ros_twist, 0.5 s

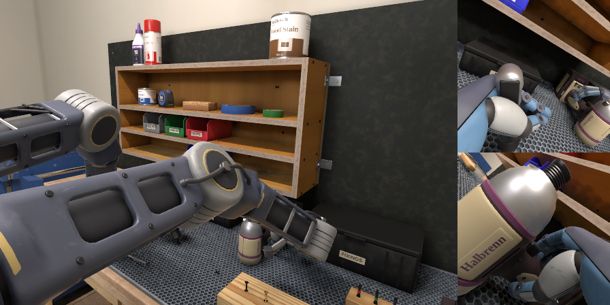R 924 -4 46, 34 46 -82, 47 67 57, 40, tips 12 11 104, 18 60 105, 3 67 106, -11 69 102. L 789 192 73, 26 -95 -17, -97 -26 0, 0, tips 11 -35 103, 20 -35 103, 4 -41 105, -10 -38 101. Camera 282 -335 439, 79 58 -22, 60 -80 3

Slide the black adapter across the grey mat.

right_twist: {linear: {x: 0.000, y: -0.001, z: 0.000}, angular: {x: 0.00, y: 0.00, z: 0.00}}
right_gripper: {position: 0.025}
right_thumb: {thumb_x: 0.000, thumb_y: 0.000, thumb_z: 0.000}
right_index: {index_x: 0.000, index_y: 0.000, index_z: 0.000}
right_middle: {middle_x: 0.000, middle_y: 0.000, middle_z: 0.000}
right_ring: {ring_x: 0.000, ring_y: -0.002, ring_z: -0.001}
left_twist: {linear: {x: 0.011, y: -0.039, z: 0.000}, angular: {x: 0.00, y: 0.00, z: 0.00}}
left_gripper: {position: 0.000}
left_thumb: {thumb_x: -0.007, thumb_y: 0.026, thumb_z: 0.009}
left_index: {index_x: 0.008, index_y: -0.014, index_z: 0.007}
left_middle: {middle_x: -0.001, middle_y: -0.010, middle_z: 0.003}
left_ring: {ring_x: 0.000, ring_y: -0.005, ring_z: 0.001}
